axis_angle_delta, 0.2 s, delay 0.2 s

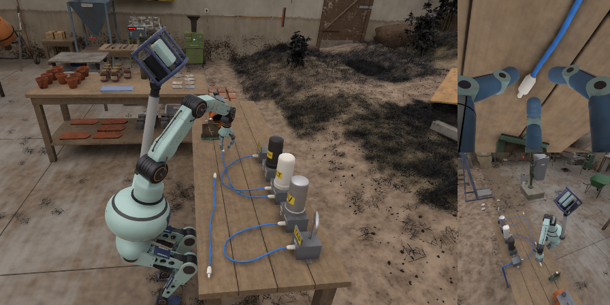R 382 419 59, -5 6 -100, -99 10 5, 37, tips 0 -27 147, 23 13 147, -23 14 147. Base. Camera 155 -1310 1015, 13 86 -50, 99 -12 4

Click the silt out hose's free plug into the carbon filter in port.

position: -0.3 0.1 -0.5; rotation: 0.47 0.03 0.88 0.2; gripper: 3.7; thumb: 0.0 0.0 0.0; index: 0.0 0.0 0.0; middle: -0.1 0.0 0.0
base: 0.0 0.0 0.0
